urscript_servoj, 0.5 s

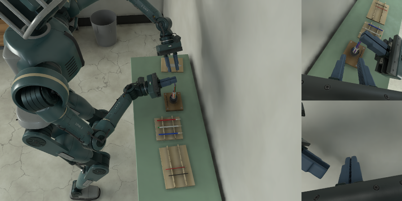R joints 23 5 -61 83 -89 -59 -79, 542 18 163, 95 2 31, 2 -100 0, 2. L joints 96 39 -114 87 -51 37 -49, 548 89 162, 17 -64 -75, -97 -26 0, 28. Torso joints 372. Base. Camera 374 -865 1154, 4 61 -79, 100 -8 0
servoj([0.4083, 0.0873, -1.0693, 1.4405, -1.5449, -1.0338, -1.3754]) # right
rq_move(251) # right
servoj([1.6818, 0.6857, -1.9903, 1.5203, -0.8979, 0.6532, -0.8634]) # left
rq_move(191) # left
set_torso([0.372])
set_base([0.000, 0.000, 0.0000])

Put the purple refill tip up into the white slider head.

servoj([0.4076, 0.0838, -1.0795, 1.4041, -1.5657, -1.0438, -1.3363]) # right
rq_move(255) # right
set_base([0.000, 0.000, 0.0002])
